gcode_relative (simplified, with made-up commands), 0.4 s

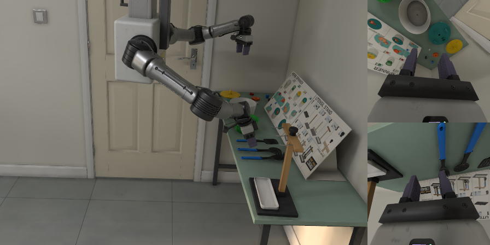R 565 -105 119, 42 6 -91, -13 99 0, 44. L 471 501 393, -1 1 -100, -66 75 1, 48. Base. Camera 464 -1732 932, -13 90 -42, 98 17 6

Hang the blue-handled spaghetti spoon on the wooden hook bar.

M100 (base) -2.2 -0.5 1.3
